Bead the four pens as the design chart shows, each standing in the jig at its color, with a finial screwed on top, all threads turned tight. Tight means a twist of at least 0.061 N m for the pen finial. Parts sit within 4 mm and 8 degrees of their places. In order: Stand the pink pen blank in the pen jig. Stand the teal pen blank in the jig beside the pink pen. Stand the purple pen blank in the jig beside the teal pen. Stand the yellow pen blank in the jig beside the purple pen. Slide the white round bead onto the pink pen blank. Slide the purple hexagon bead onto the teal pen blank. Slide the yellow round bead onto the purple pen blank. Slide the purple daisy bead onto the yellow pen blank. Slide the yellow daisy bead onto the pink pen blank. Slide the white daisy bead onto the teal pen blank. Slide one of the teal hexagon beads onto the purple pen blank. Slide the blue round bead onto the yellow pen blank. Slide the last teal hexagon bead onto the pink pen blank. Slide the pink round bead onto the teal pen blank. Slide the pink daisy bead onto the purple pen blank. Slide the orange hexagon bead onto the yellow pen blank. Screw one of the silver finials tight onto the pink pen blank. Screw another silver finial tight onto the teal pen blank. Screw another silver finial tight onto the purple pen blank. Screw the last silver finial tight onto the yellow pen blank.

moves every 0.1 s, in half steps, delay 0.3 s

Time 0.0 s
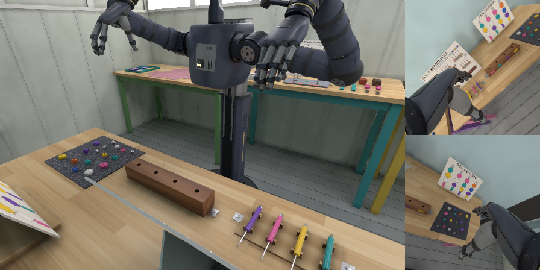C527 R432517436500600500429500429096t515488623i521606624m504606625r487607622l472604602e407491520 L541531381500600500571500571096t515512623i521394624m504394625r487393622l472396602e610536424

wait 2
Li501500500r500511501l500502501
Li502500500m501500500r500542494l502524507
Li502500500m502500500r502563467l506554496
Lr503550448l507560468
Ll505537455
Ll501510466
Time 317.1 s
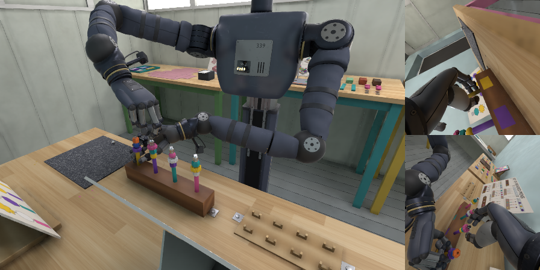C527 R464561375502600495581496441022t514529624i524564626m506566625r490541561l479540555e420493462 L451586384446525420583501444011t515468624i524442626m506442625r490460566l479461559e572581385

R459500548500392500500 Lt502477491i498514495m499510494r500500498l500499498
R457502549501394502500e517500452 Lt505464482i496521491m499516489r500500497l501500497
R457506549504394502500l500500501e517494460 Lt505462480i495522490m499518489r500500497l501499497
R457510549502392503500e513496470 Lr500500497l501499497
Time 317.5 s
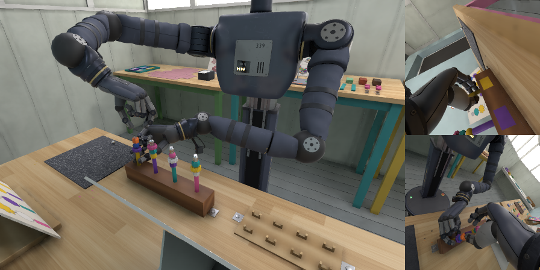C527 R455560385505600497599495514025t514527624i524567626m506567625r490540565l478539559e420500456 L451586384446525420583501444007t515466624i524443626m506446626r490460566l479461559e572581385

R459518548501392502500e511484482 Lt505466481i498523489r500500497
R461522549501394502500e508478494 Lt505468482i496525488r500500497l500500498
R463526547502394503500e505474504 Lr500500497l500500498
R461530549501392504500e499474518
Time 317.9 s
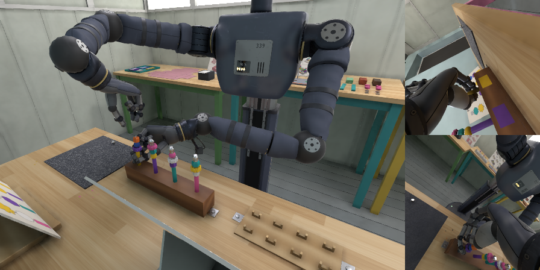C527 R443562397506600502549496587026t514527624i524567626m506567625r490540566l478539560e423500449 L451586382446525420583501444000t515459622i522445626m506450623r490460562l479460555e572581385

R463530547500392503500e490482537 Lt504468482r500499497l500499498
R465530546501394502500e482494553
R463530547501394502500e475508573
R463530547498392501500 Lm499513492r499499499l500499499
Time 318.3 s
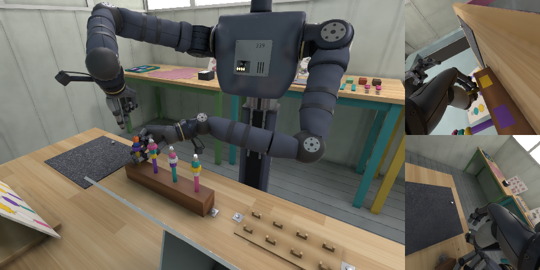C527 R434568408502600505470496595026t514527624i524567626m506567625r490540566l478539560e423495451 L451586382446525420583501444000t516459622i524445626m506451623r490460559l479460553e572580385

R463530547498392501500
R465530546498392501500e480560652
R467528547498394501500e498582681 Lr500499499
R469526545497400502500
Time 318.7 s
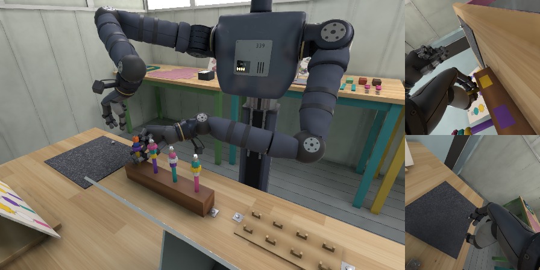C527 R426575418498600505410496544026t514527624i524567626m506567625r490540566l478539560e418497467 L451586382446525420583501444000t516459622i524446626m506451623r490458557l478458551e572581385

R473526540496406501500
R475528536497410500500e572578664
R475530536498410501500e574534627
R475532533498428504500e556502585
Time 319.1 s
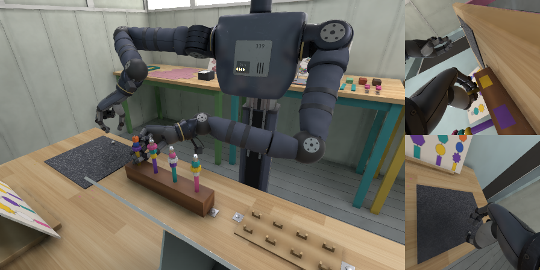C527 R418581426496600503403496477026t514527624i524567626m506567625r490540566l478539560e418512504 L450586383446525420583501444000t516459622i524446626m506451623r490458556l478458551e572581384

R482534523495456504500 L505500514
R491532512498478497500 L505502516
R496528505503492490500 L503502518
R498516501503498490500
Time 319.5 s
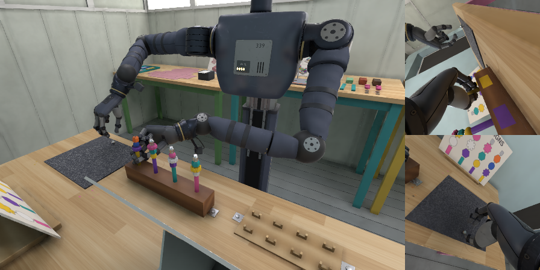C527 R412589434495600499438496421026t514527624i524567626m506567625r490540566l478539560e431522531 L451586382446525420583501444000t516459622i524446626m506451623r490457556l478458551e572581385

R501506502
L506500518t504468482m499512493r500499500
hold
R503496500
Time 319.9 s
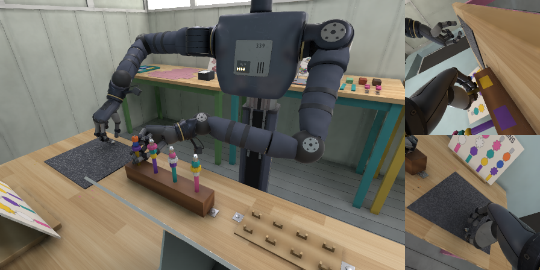C527 R411595434500600500444501417026t514527624i524567626m506567625r490540566l478539560e431521531 L450586383446525420583501445000t515459622i524446626m506451623r490457556l478458551e572581385

hold
R502500503t501503501i500494500m500495500
R504512505498500501500
R505520504t500504501i500493500m500495500 L505500516
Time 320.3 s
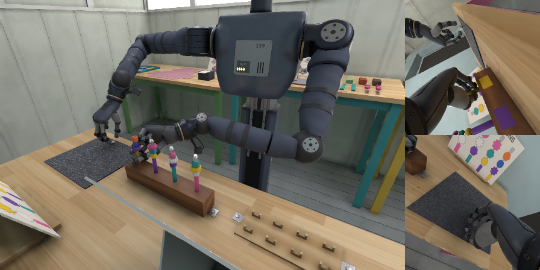C527 R411595434500600500444500417026t514527624i524567626m506567625r490540566l478539560e431521531 L450586383446525419583501445000t515459622i524446626m505451623r490457556l478458551e572581385

R505516504t500505500i500493500m500495500
R504510502t500506500i500494500m500495500
Rt500506500i500493500m500494500
R502500503t500506500i499494500m500494500
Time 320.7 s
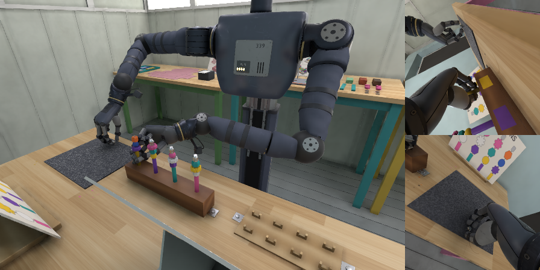C527 R411598435500600500444500417016t515530625i524560626m506562626r490540566l478539560e431521531 L450586383446525420583501445000t515459622i524446626m505451623r490457556l478458551e572581385

Rt500502499i499497499m500499499
Rt500507498i499497498m500498498r500500499l501500499 Lt503468483i493525487m500511493
Rt501511496i499495497m500496497r500500497l501500497
Rt502510497i500499499m500497499
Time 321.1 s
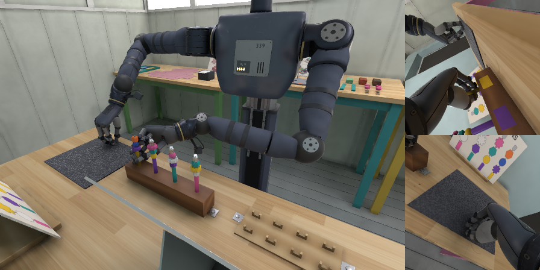C527 R411599434500600500444500417006t515535625i524554627m506557626r490540566l478539560e430520530 L450586383446525420583501445000t515459622i524446626m505451623r490457556l478458551e572581385

R501494502i500501499m500496498r500500497l501500497
R501486502i500502499r500500497l500500498
R502472503l500500498
R506458498498496501500i500499498r500500497l500500498
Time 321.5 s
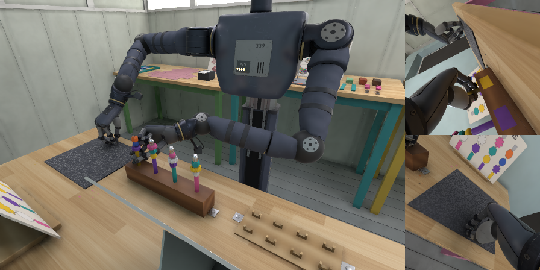C527 R411599435500600500443500418003t514536625i523550625m506557625r490540563l479539557e430520530 L450586383446525420583501445000t515460623i524446626m507451624r490457556l478458551e572581385

R518444484498488501500t500507498l500501498
R529434469498478501500
R543436451498472501500t500506498i499497499r499501499l500501499
R552442439497472500500
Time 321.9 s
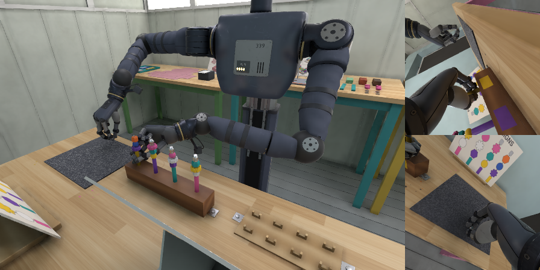C527 R412592434499600499445499416004t516537624i524553625m506558625r491540560l479539554e432520532 L450586383446525420583501445000t515460623i524446626m507451624r490457556l478458551e572581385

R556446434497472500500
R557448433496472501500t500507498m500495498r500501499l500501499
R557448433496470501500
R557448433496470501500
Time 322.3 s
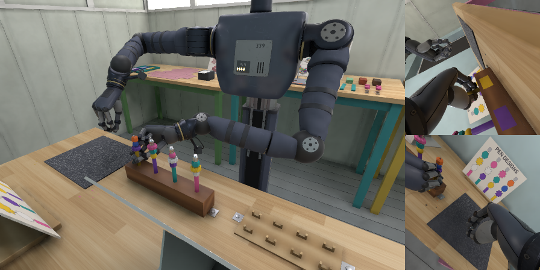C527 R422578422499600498464498407004t516537624i524553625m506558625r490541559l478541553e428519527 L450586383446525420583501445000t515460623i524446626m507451624r490457556l478458551e572581385

R556448434497472500500r500501499
R556450434497472500500e475476426 Lt504468483m498510494
R555458437496474501500e480472426
R551470442496476501500e485474426
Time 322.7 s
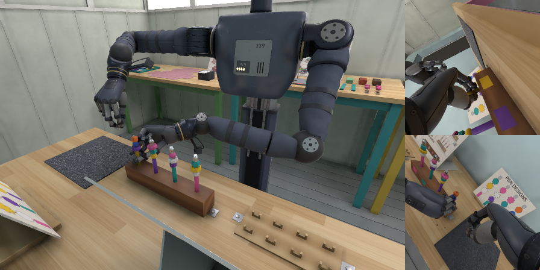C527 R432569408499600495483495402004t516537624i524553625m506558625r490542558l478541552e421517514 L450586383446525420583501445000t515460623i524446626m507451624r490457556l478458551e572581385

R545482449498482501500
R537492460498490501500
R527498473
R517498482499498498500
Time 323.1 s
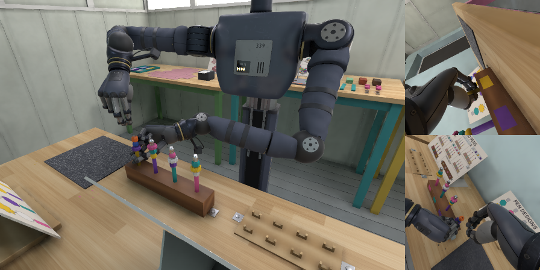C527 R446560392500600493505493400004t516537624i524553625m506558625r490542557l478541552e416511497 L450586383446525420583501445000t516460623i524446626m508451624r490457556l478458551e572581385

R508498494
hold
R502498503
hold
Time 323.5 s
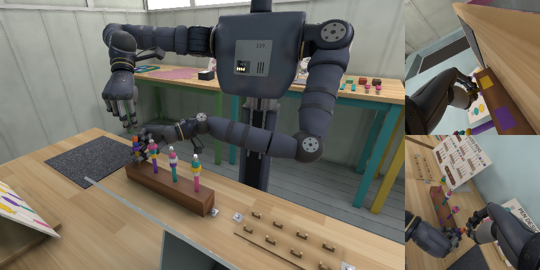C527 R450559386501600493509493401004t516537624i524553625m506558625r490542557l478541552e415509487 L450586383446525420583501445000t516460623i524446626m508451624r490457556l478458551e572581385

R502498503498500501500
hold
R504504505500498500500
R506514505500492500500
R504518505500490503500
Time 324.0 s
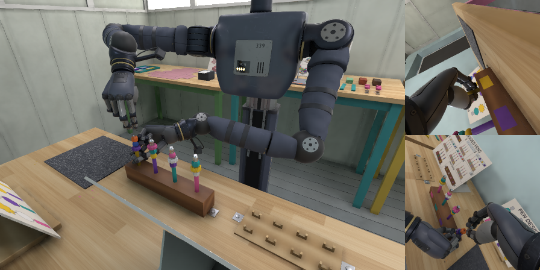C527 R450559386501600493509493401004t516537624i524553625m506558625r490542557l478541552e415509487 L450586383446525420583501445000t516460623i524446626m508451624r490457556l478458551e572581385

R502516503500488503500 Lm497511493
R502510503
R502508503500496500500
R502506503
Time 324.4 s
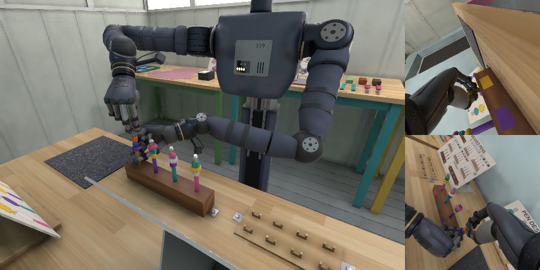C527 R451562386500600493513493401004t516537624i524553625m506558625r490542557l478541552e415510487 L450586383446525420583501445000t516460623i524446626m508451624r490457556l478458551e572581385

R504502502
R504502502
Rt499507498i499498500m500494497l500500499
R502502503500516500500r500501499
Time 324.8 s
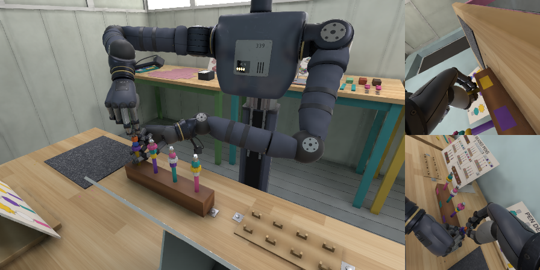C527 R451565386500600493518493402004t516537624i524553625m506558625r490542557l478541552e415511487 L450586383446525420583501445000t515460623i524446626m506451624r490457556l478458551e572581385

R502502503500538497500t499509497i499497499m499494497
R504502502502560496500
R503502500501578494500
R503502500501590494500 Li493525486m499510494
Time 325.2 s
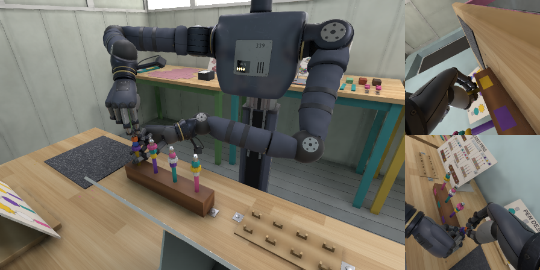C527 R451565386500600493509493401004t515537624i524553626m507557625r490543557l478542551e415511487 L450586383446525420583501445000t515460623i524446626m506451624r490457556l478458551e572581385

R503502500501596494500
R503502498501600494500
R502502499501604494500e521492387
R502500499502604496500 Lm501509495
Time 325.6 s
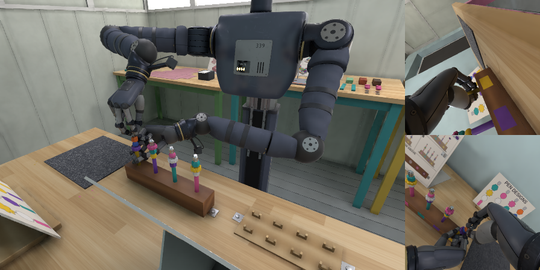C527 R451565386501600494450495413003t514537624i524552625m505557625r490543556l478541551e415511478 L450586383446525419583501445000t515460623i524446626m505451624r490457556l478458551e572581385

R503498500504602495500e536474398
R503498500502602493500e543440413
R501498502501602494500e548426427 L508502517500502497500m497510494
R502498503504602495500e552426436
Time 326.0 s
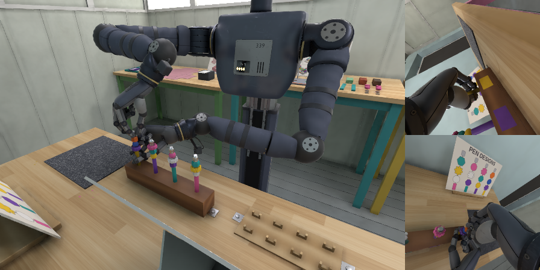C527 R451565385501600493407499464003t514537624i524552625m505558625r490543556l478541551e419509456 L450586383446525420583501445000t515459623i524446625m506452624r490457556l478458551e572581385

R500498503504602495500e549442449
R500498503501602494500e539464461 Lt503469483m500508495
R501496504500602493500e522486476
R501498504500600493500
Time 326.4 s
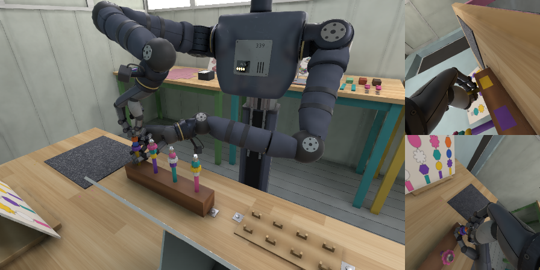C527 R451565385501600494408504540003t515537624i524553625m505558625r490543556l478541551e429495440 L450586383446525420583500445000t515460623i524446625m505452624r490457556l478458551e571580385

R501498504502598493500
R502498506501600492500
R500498507500600493500e480516520
R500498507500600493500
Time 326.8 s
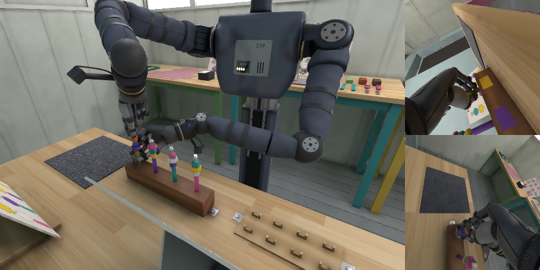C527 R450565385501600494473506596003t514537624i524553625m505558625r490543556l478541551e434492434 L450586383446525420583500444000t515460623i524446625m505452624r490457556l478458551e571580385

R503498508500600493500
R503498508500600493500
R503498508500600493500
R505498506500600493500
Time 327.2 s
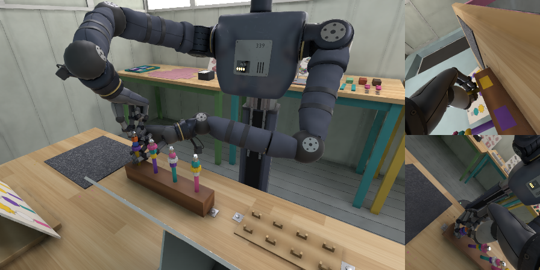C527 R450565385502600493548505587003t514537624i524552625m505558625r490543556l478541551e430496438 L450586383446525420583500444000t515460623i524446625m505452624r490457556l478458551e572580385

R505498506501600494500
R505498506501600494500
R505498506500600493500t501509497
R505498506500600493500
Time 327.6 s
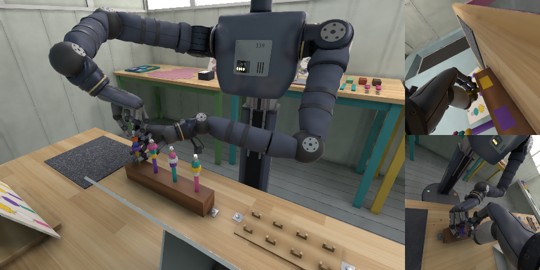C527 R450565385501600493593501538003t514537624i524552625m505557625r490543556l478541551e422498452 L450586383446525420583500444000t515460623i524446625m505452624r490457556l478458551e572580385

R506498505498598494500e490500584
R506498505499592496500e497494570
R506498505499576496500e500496550
R505496504498556497500e499506533
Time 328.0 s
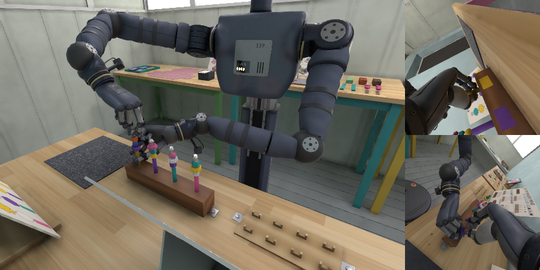C527 R450565386501600494592496462003t514537624i524552625m505557625r490543556l478541551e417498471 L450586383446525420583500444000t515460623i524446625m505452624r490457556l478458551e572580385

R505496504499530498500
hold
hold
R501494502500492503500t501508498
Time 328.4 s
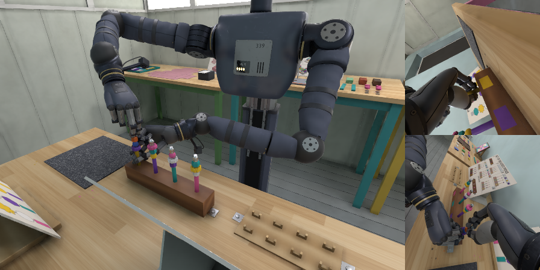C527 R451565386502600493553493416003t514537624i524552625m505558625r490543556l478541551e416498483 L450586383446525420583500444000t515460623i524446625m505452624r490457556l478458551e572580385

R498492501500484503500t501504499i500499500m500497499
R500492500498468504500t499500500i500501500m500501500
R500492500499446506500t499498500i500501500m500502500
R500494500500422507500t499497500i500502500m500503500e496532451
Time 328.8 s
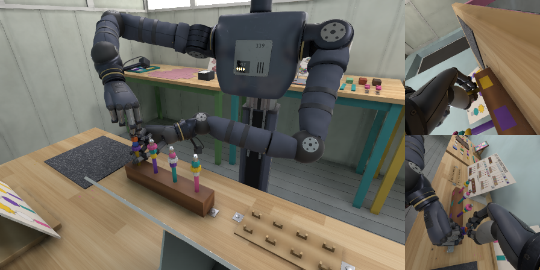C527 R450565386501600493555493417003t515537624i524553625m505557625r490543556l478541551e416499483 L450586383446525420583500444000t515460623i524446625m505452624r490457556l478458551e572580385

R503496500498402507500t500496500i500503500m500504500
R503498500498392507500t500494500i500510499m500506500r500499502l501499502
R503498500500390507500i500511499m501503500r500498506l500499503
R504498502500390507500i499507499m501502500r500499504l501497504
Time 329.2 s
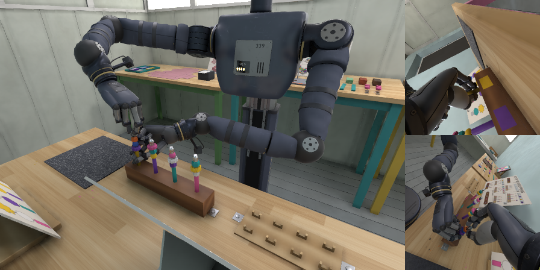C527 R450565385500600493587496451009t514534624i525556626m505560625r490543556l478541551e416503477 L450586383446525420583500445000t515460623i524446625m505452624r490457556l478458551e572581385

R506498501500392507500i499501500l501499505e533488403
R504500502500392510500r500500502
R504498502500390510500l500500503e539486421
R505498504502392509500r500500502
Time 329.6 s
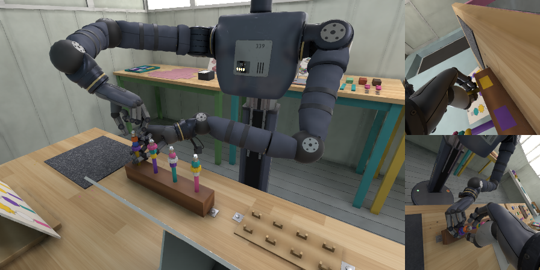C527 R450564385502600492598500522021t514529624i525566625m506564625r490541561l478540554e419506457 L450586383446525420583500444000t515459623i524446625m505452624r490457556l478458551e571581385

R504496502500392510500r500500502l500500502e536474448
R504498502499390508500e537454460
R504498505500392510500r500500502e533452471
R504496505500392510500r500499501e526450485 Lt502470484i493526485m500507495
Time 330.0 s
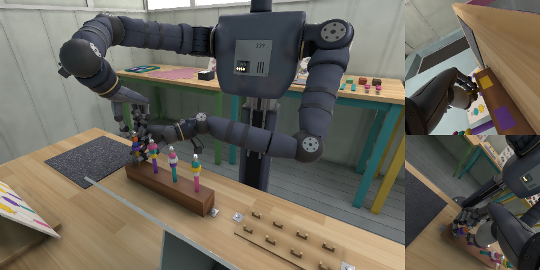C527 R451565385503600493541505591021t515529624i524565625m506565625r490541563l479539559e427503440 L450586383446525420583500444000t515460623i524446625m505452624r490457556l478458551e572580385

R504496505499392508500r500499501e517454500
R504496505499394508500r500499501 Lt503468483i492528485m499509495
R502498506499394508500
R502498506499394508500e486476535
